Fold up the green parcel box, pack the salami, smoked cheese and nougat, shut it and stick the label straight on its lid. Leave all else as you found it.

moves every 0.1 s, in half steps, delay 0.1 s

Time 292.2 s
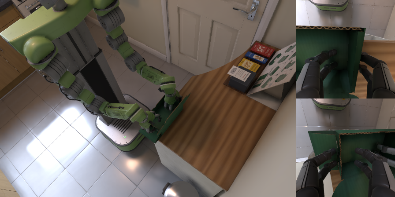C559 R469777370526595517558471576046t519469647i518531646m482531646r482469647e390749390 L500786404510600501563493577043t519529647i518471646m482471646r482529647e444740459

R500502498
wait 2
R500468500500500498500t499496500i500503500m500503500r500497500 Li500477503
R498432498504498494500t499489500i500508500m500508500r500491500
R490416488516498488500t499482500i500514500m500514500r500486500
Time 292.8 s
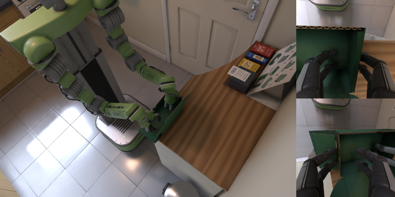C559 R469772370527595517557470576049t518467647i518532646m482532646r482468647e390748390 L500786404510600501563493577043t519529647i518471646m482471646r482529647e444740459

R479420474530496481500t500477499i500517500m500517500r500483500
R463438451536496475500t500478498i500519500m500519500r500481500
R449460435539496473500t501490499i500514500m500514500
R443482429541496473500t501498500
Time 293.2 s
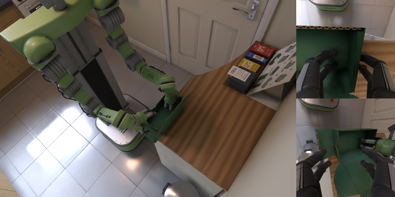C559 R463758364540584536550447569094t518441646i518551647m482551647r482449647e388743384 L500786404510600501563493577043t519529647i518471646m482471646r482529647e444740459

R443502427541496473500t501503501
R447526433541496471500t500502501
R455542445537496471500
R473534467522498480500
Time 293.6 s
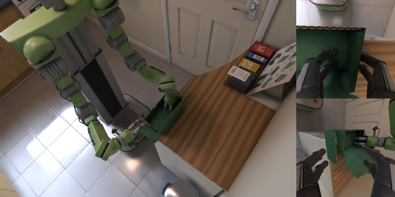C559 R452759350553560560533420550098t519443647i518556647m482556646r482444647e381742376 L500786404510600501563493577042t519529647i518471646m482471646r482529647e444740459

Li500477503
Re500484500
hold
hold
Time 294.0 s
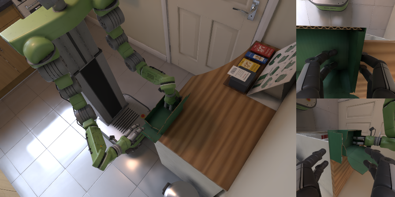C559 R450762347556553564528415545098t518443647i518556647m482556646r482444647e378743374 L500786403510600501563493577042t519529647i518471646m482471646r482529647e444740459

hold
R502538502512500492500
R506574508522498484500
R516586520522498482500
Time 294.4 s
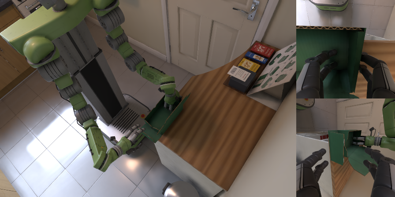C559 R450767348558547567525412540098t518443647i518556647m482556646r482444647e378743374 L500786403510599501563493577042t519529647i518471646m482471646r482529647e444740459

R525576533518500484500
R535550547
R541520551
R529494537496502502500
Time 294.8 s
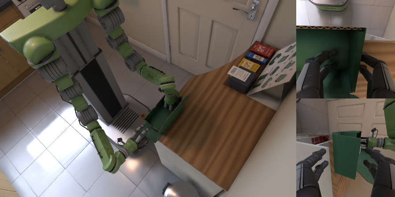C559 R456779356561534572517406531098t518443647i518556647m482556646r482444647e379748375 L500786403510600501563493577042t519529647i518471646m482471646r482529647e444740459

R514482518494502504500
R504484504
hold
R500498500
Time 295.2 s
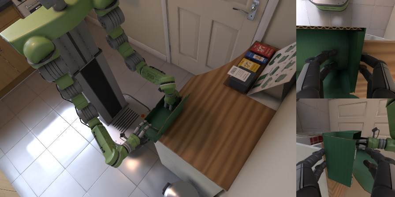C559 R459777359561537570519408533098t518443647i518556647m482556646r482443647e379749379 L500786403510600501563493577042t519529647i518471646m482471646r482529647e444740459

hold
R502498500500500502500t500503500i500497500m500497500r500499500
R506492504494500506500t500509500i500492500m500491500
R510484508488500510500t500512500i500488500m500487500
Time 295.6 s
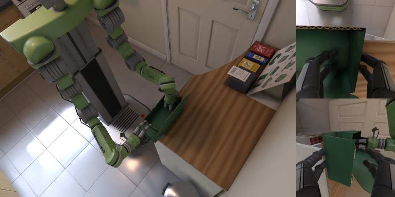C559 R459776359560538570520408533096t518444647i518555647m482555646r482442647e379749379 L500786403510600501563493577042t519529647i518471646m482471646r482529647e444740459

R512480514482500514500t500499500i500488500m500487500
R516478518480500518500i500488500m500488500
R518482518480502516500i500488500m500488500
R518488520482502516500i500488500m500489500
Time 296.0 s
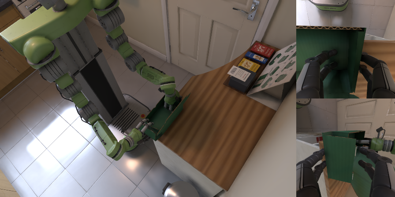C559 R462773362555554564529416545082t518443647i518541647m482541646r482441647e379748382 L500786403510600501563493577042t519529647i518471646m482471646r482529647e444740459

R520492522482502516500t500515500i500486498m500486498r500519501
R522496524480502518500t500529498i500473492m500472492r500538498
R522502524478502518500t500538495i500463485m500463485r500552492
R522506524478500518500i500469487m500471487r500541492
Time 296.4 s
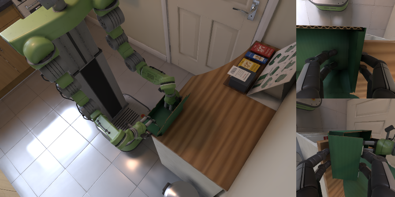C559 R466772366549569553540428557049t518458646i518523643m482519643r482456647e381747384 L500786403510599501563493577042t519529647i518471646m482471646r482529647e444740459

R516508520476500520500t500533490i500468486m500471487r500542484
R510516514474502521500t500520495i500485499m500484497r500527490
R508514512472502519500t500508499i500496504m500496504r500515495
R508518514470502517500t500499502i500507507m500507508r500503500
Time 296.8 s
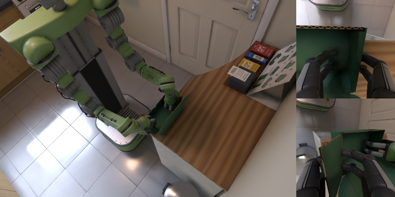C559 R468773368538585537550447568000t518483643i518496635m482495634r482481643e385746387 L500786403510599501563493577041t519529647i518472646m482471646r482529647e444740459

R510526516470502519500t500497501i500511508m500510507r500498501
R510528516472502519500t500495501i500514509m500512506r500495501 Li500475503
R508528512484502514500t500495501i500517511m500510504r500494501
Rt500496501i500519513m500508503r500494501
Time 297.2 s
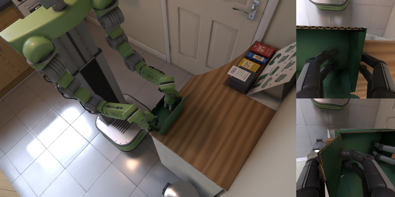C559 R469774369527595517557470577001t518477645i518493632m482505643r482477644e389745390 L500786403511599501563493578042t519529647i518472646m482471646r482529647e444740459

Rt500497501i500521514m500507502r500495501
Rt500498501i500523515m500505502r500496501
R500520504i500516512m500503501
R496508502t500501500i500505505m500499500r500501500
